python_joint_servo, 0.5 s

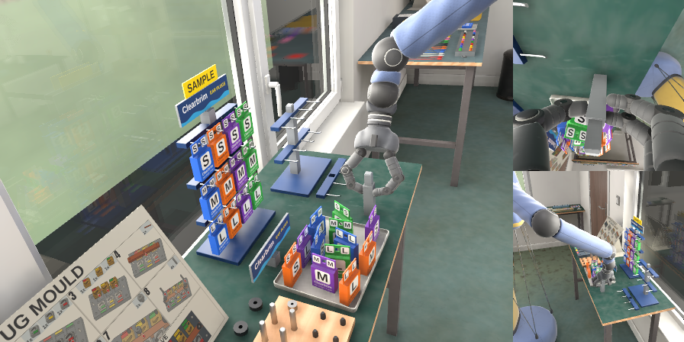R joints 71 56 -108 87 -45 19 -70, 682 -355 65, -9 50 -86, -98 -19 -1, 24, tips 0 -26 159, 15 21 160, -15 19 160. Torso joints 917. Base. Camera 325 494 692, 57 -65 -50, -80 -59 -13
arm.servo_j([1.232, 0.971, -1.888, 1.515, -0.778, 0.334, -1.217])
arm.gripper.move(0.024)
arm.move_thumb(0.000, -0.026, 0.159)
arm.move_index(0.015, 0.021, 0.160)
arm.move_middle(-0.015, 0.019, 0.160)
torso.move(0.917)
base.move(0.000, 0.000, 0.000)

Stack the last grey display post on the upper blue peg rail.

arm.servo_j([1.238, 0.977, -1.886, 1.524, -0.785, 0.333, -1.214])
arm.gripper.move(0.007)
arm.move_thumb(0.000, -0.016, 0.155)
arm.move_index(0.015, 0.013, 0.158)
arm.move_middle(-0.015, 0.013, 0.157)
